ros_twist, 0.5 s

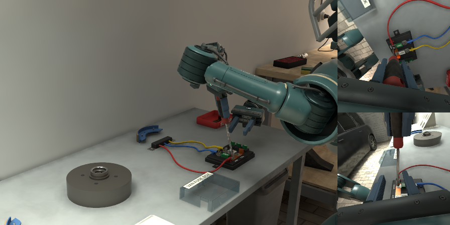R 384 -1 116, -18 94 -30, 98 18 0, 42. L 403 72 194, -17 -19 -97, 82 -57 -3, 33. Base. Camera -339 1278 652, 60 -74 -31, -77 -64 2

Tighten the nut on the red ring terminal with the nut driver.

right_twist: {linear: {x: -0.012, y: 0.067, z: -0.021}, angular: {x: 0.00, y: 0.00, z: 0.00}}
right_gripper: {position: 0.042}
left_twist: {linear: {x: -0.031, y: -0.034, z: 0.007}, angular: {x: 0.20, y: -0.18, z: 0.04}}
left_gripper: {position: 0.000}
cmd_vel: {linear: {x: 0.000, y: 0.000}, angular: {z: 0.000}}
